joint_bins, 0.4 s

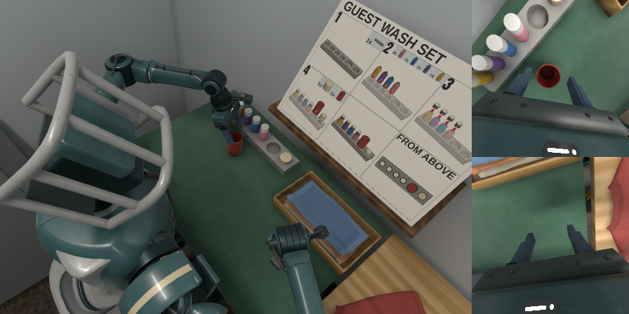R joints 112 78 -108 140 -92 84 -119, 328 -274 122, 17 0 -99, 0 -100 0, 64. L joints 84 49 -82 105 89 -74 -5, 491 155 110, 18 -30 -94, -86 -51 0, 71. Torso joints 279. Base. Camera 41 -383 939, 38 45 -81, 79 -61 4

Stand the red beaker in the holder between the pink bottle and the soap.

128 128 128 128 128 128 128 149 127 129 128 128 129 129 124 165 128 128 128 128
